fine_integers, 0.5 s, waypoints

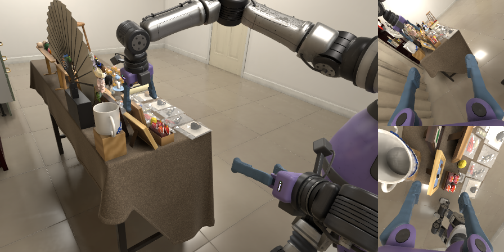R 448 -633 182, -17 -22 -96, -98 -7 19, 83. L 400 -192 178, -20 -93 -31, -90 30 -32, 100. Camera 789 49 511, -55 -68 -48, -80 60 5
44773,-63334,18236,21175,-19287,295,8257,39959,-19229,17791,9982,-17992,11228,9962

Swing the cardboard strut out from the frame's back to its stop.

44097,-63058,21298,21136,-19227,195,10000,39933,-19226,17819,9977,-18000,11234,10000
